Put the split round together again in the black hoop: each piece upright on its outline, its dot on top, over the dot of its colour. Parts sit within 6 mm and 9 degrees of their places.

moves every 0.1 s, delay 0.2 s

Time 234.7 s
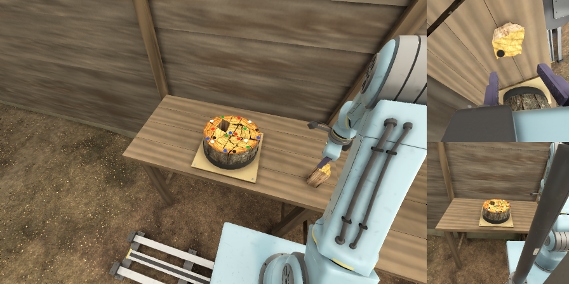C552 R613645345500600501442501419062e572536304

hold
R501500500
hold
R500500500
hold
hold
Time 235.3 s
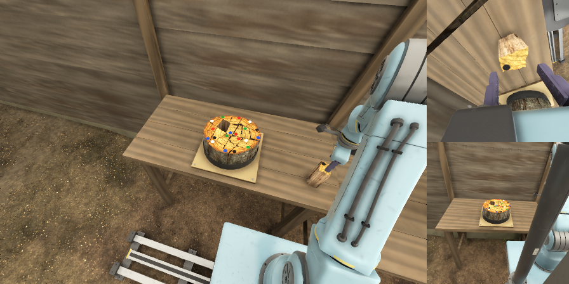C552 R616646344500600501441501419062e574537305

R500506500499502499500
R500513500499503499500
R500517500
R500517499
R500512499
R499508499
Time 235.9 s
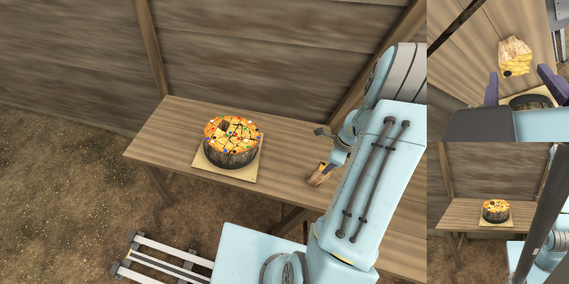C552 R616653343501600500439500421062e575540308

R498504498
hold
R499500499
R500500499500500500460
R500500500500500500460
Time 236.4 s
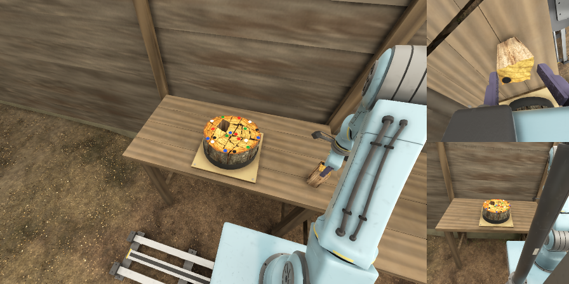C552 R616655343501600500439501421062e576541309

R500500500500500500460
R500500500500500500460
R500500500500500500490
R500500500500500500490
R500500500500500500490
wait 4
R500492500
R500482500
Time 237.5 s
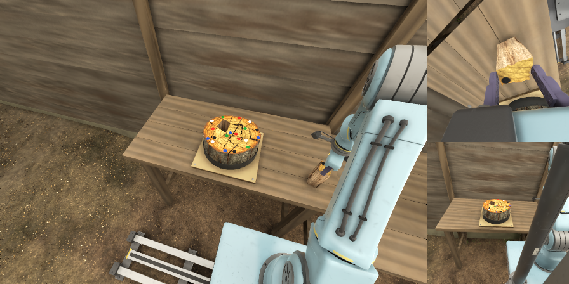C552 R616655343501600500439501421053e576541309

R497467502
R492454505
R482450510
R472453516
R461461523e478488484
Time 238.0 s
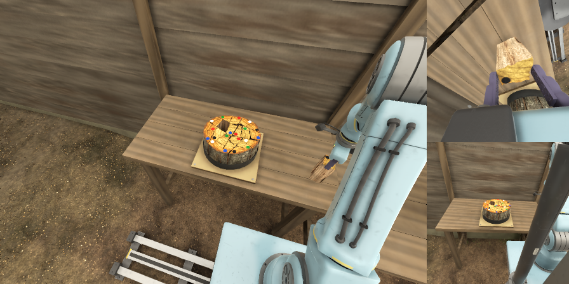C552 R614642344501600500439501421053e571535303

R455470526
R452479527500501500500
R449485528
R449490529
R448493529
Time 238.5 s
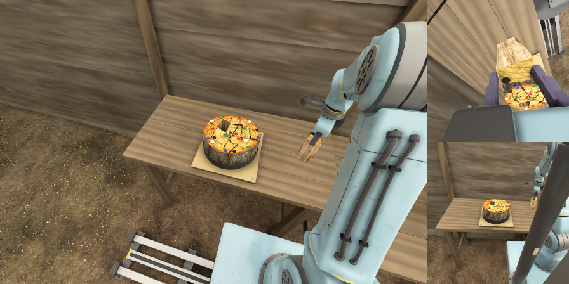C552 R593622356501600500438500421053e558529296

R447496530500501500500
R447497529
R447499529
R447500530
R448501529500501501500
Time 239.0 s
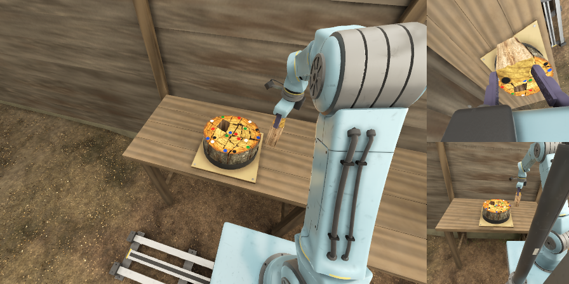C552 R561618374501600500437501422053e543534303

R448501529
R450501528501500500500
R453501527
R459501523
R467501518500500500500
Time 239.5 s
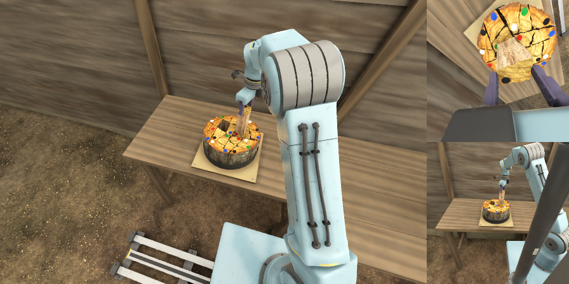C552 R533619390501600500437501423053e530545314

R478500512
R488500507
R495499503
R498499501
hold
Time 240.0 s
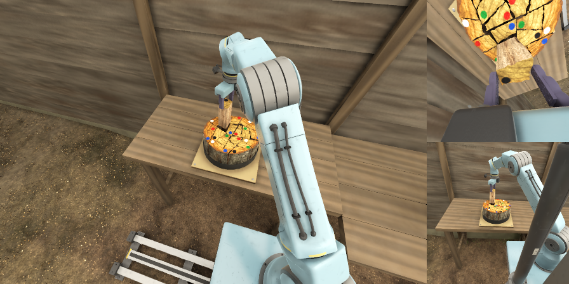C552 R520619398501600500436501423053e526551318

hold
hold
R500500500
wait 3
R500502500
R500506500
R500510499
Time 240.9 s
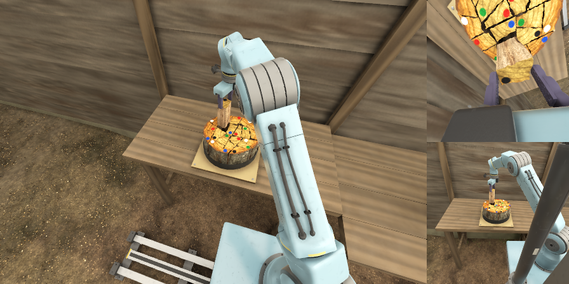C552 R519619398501600500436501423053e525552319

R500512499
R500508500
hold
hold
hold
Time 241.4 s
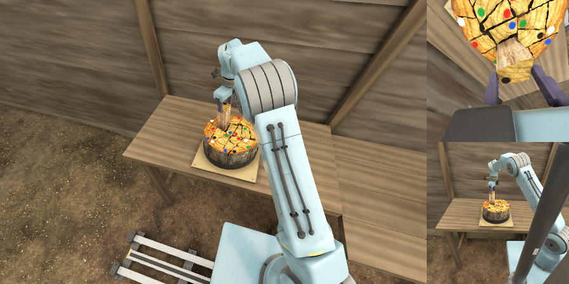C552 R519624398501600500436501423053e525553319

R500508500
R500516500
R500518500
R500515499
R500521499
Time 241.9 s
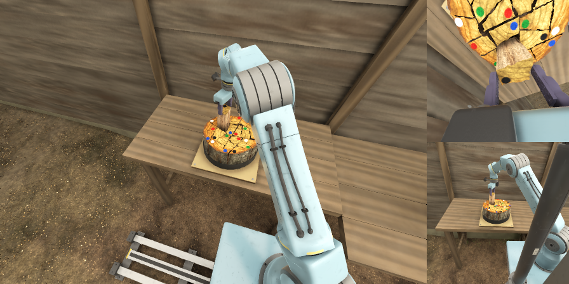C552 R519630398501600500436501423053e524554320

R500528500
R500530500
R500527500
R500521500
R500516499
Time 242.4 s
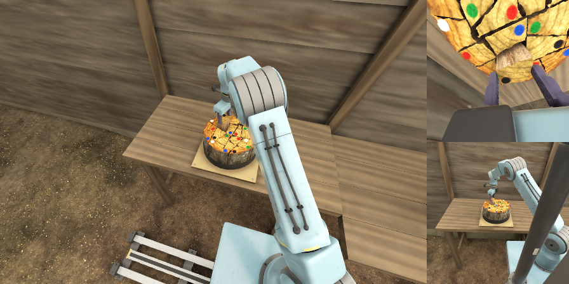C552 R519644398501600500436501423053e523559324

R500511499
R500509499
R500506500
R500503500
hold
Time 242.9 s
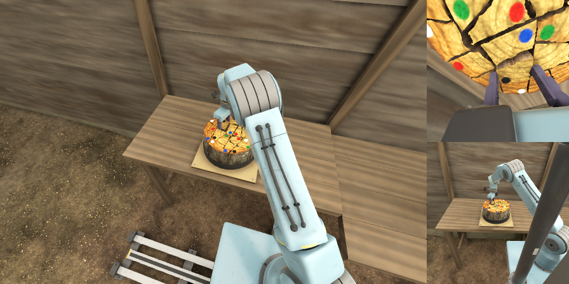C552 R519650398501600500437501423053e522562326

hold
hold
R500501500500500500510
R500501500500500500506
hold
hold
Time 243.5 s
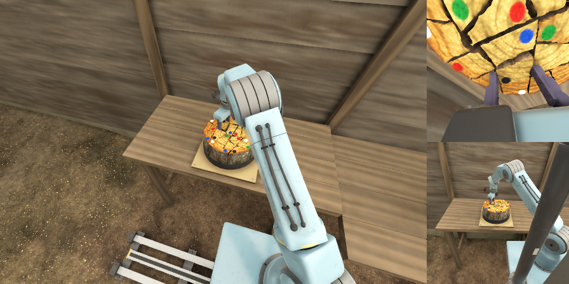C552 R519650398500600500437500423058e522562326

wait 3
R500500500
R501496501
R501484501
R502469502500500500512
R506456507
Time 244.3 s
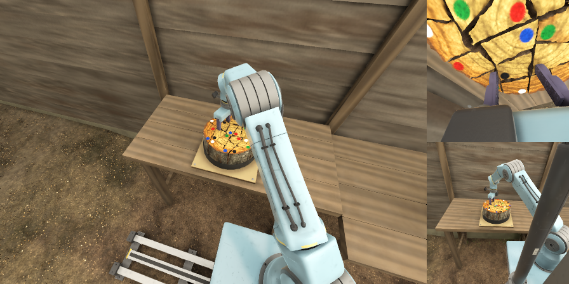C552 R519648398501600500436500423059e523561325

R513449515500500500512
R520452522
R524458527
R524467527
R521476523
